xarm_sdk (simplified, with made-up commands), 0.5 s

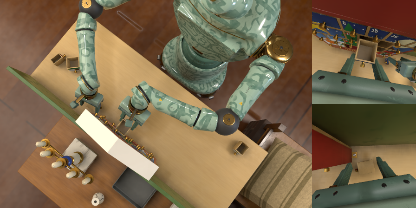R 668 -226 74, 42 9 -90, 19 -98 -1, 68. L 613 -30 220, 56 0 -83, 1 -100 0, 47. Base. Camera 569 84 1335, -8 -6 -100, -62 79 0
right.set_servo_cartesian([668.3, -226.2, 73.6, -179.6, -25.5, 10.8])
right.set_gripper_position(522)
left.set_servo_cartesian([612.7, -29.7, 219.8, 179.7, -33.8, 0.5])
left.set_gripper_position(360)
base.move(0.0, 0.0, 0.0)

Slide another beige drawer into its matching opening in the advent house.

right.set_servo_cartesian([674.4, -224.8, 28.5, -179.7, -25.6, 10.8])
left.set_servo_cartesian([642.4, -29.4, 218.8, 179.7, -33.9, 0.5])
left.set_gripper_position(283)
base.move(-0.1, 0.0, 0.0)
